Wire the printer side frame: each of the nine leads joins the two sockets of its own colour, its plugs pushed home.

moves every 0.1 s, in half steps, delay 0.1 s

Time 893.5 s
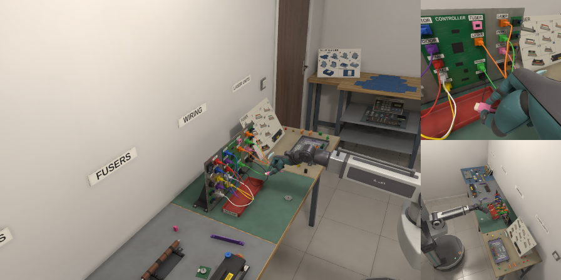C528 R565731600439579489481500598000t517536621i517562622m507533570r492529565l483531557e625698568

R507450519500538500500
R504450522500538500500
R498450525500538500500
R493448528500538500500
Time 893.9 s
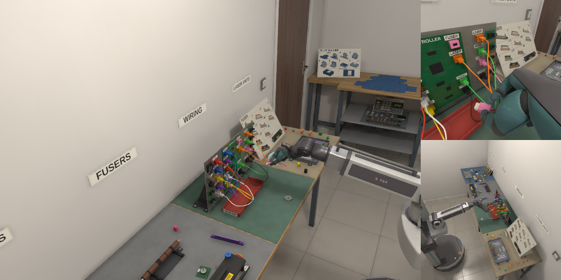C528 R566720606438578506510500600000t517537621i517562622m507533570r492529565l483531557e619688564

R485446531500536502500
R480448538500536502500
R469450544500536502500t502515494i501484496m500500499r500500498
R456456549502534502500t503517493i502482495
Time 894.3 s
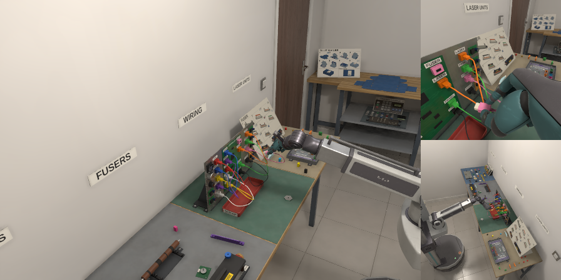C528 R562708614441577523536500593000t517537621i516562622m507533570r492529565l483531557e606678566

R442472553502528502500t502515494i502484496
R433488555500520502500t501510496i501492498l501500500
R428502554500514500500t500512495i501490497
R432508549500508500500t501515494i502488497
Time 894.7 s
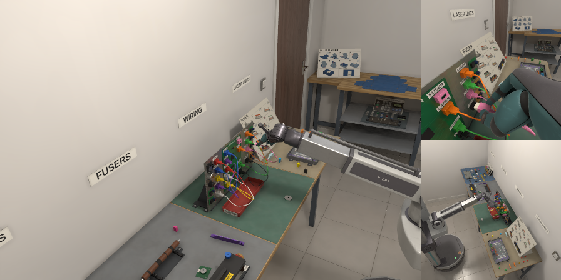C528 R549704626445577533551500586000t518536621i516562622m507533570r492529564l483531557e586675574

R440510541500504500500t501516494i503484496
R451508533t501517493i503482495
R463504523t500514494i502483495
R476504514t500509497i501491498
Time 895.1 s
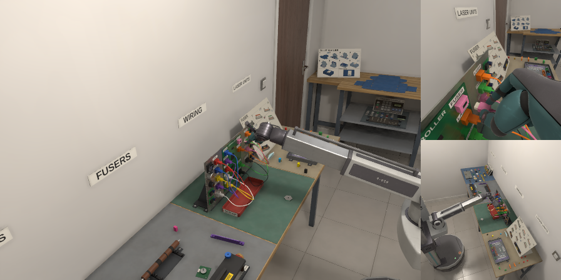C528 R538706633446577534553500585000t518537621i516562622m507533570r492529564l483531556e575676581

R489502508t500507497i501493498
hold
hold
hold
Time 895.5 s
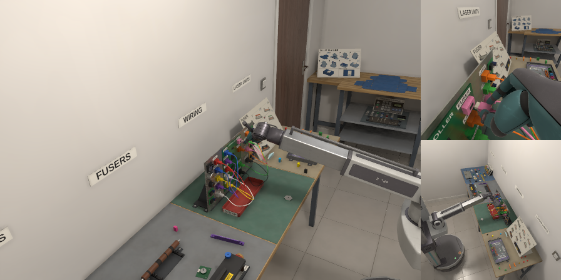C528 R536706634446577534553500585000t518536621i516563622m507533570r492529564l483531556e574676582

R494502499509500496500
R489504498515498493500
R490502500511498494500
R493500505
